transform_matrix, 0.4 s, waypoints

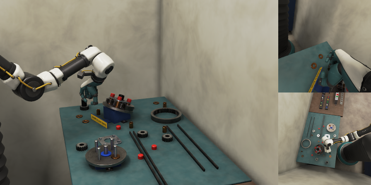R 520 -145 937, 0 -3 -100, 0 100 -3, 21, tips 17 22 107, 17 72 108, 6 44 74, -10 40 66, -21 40 59. Base. Camera -280 -1369 1491, 63 70 -33, 74 -67 -1
matrix: -1.000 -0.004 0.001 0.520 -0.004 1.000 -0.027 -0.145 -0.001 -0.027 -1.000 0.937; gripper: 0.021; thumb: 0.017 0.022 0.107; index: 0.017 0.072 0.108; middle: 0.006 0.044 0.074; ring: -0.010 0.040 0.066; little: -0.021 0.040 0.059
base: 0.000 0.000 0.000

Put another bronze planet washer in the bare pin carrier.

matrix: -1.000 -0.004 0.001 0.520 -0.004 1.000 -0.026 -0.144 -0.001 -0.026 -1.000 0.937; thumb: 0.017 0.021 0.107; middle: 0.006 0.043 0.073; little: -0.021 0.040 0.058
base: -0.031 -0.037 0.093
